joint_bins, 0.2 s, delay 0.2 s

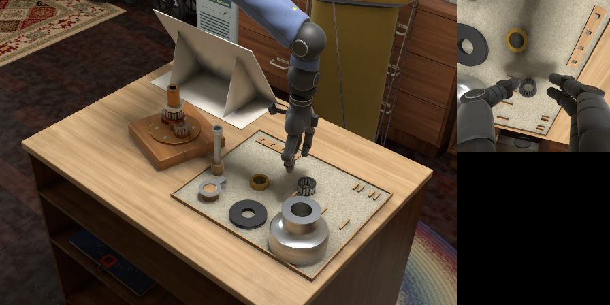R joints 94 26 -117 98 -66 1 -7, 756 -109 99, -1 -1 -100, -98 22 1, 55, tips 0 -39 176, 15 38 178, -15 38 178. Torso joints 830. Base. Camera 2101 -9 1175, -77 -16 -62, -21 98 0

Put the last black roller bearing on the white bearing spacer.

126 125 128 123 129 128 127 92 128 128 128 128 128 128 128 128 128 128 128 128 128
